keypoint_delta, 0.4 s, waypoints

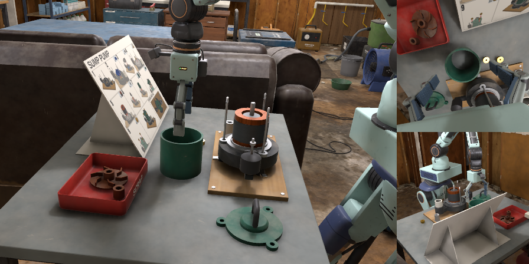R -21 360 870, -1 100 1, 9 0 100, 136. Base. Camera 481, 2 40 92, 100 -5 0

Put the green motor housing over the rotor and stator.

R499545500 B500500500
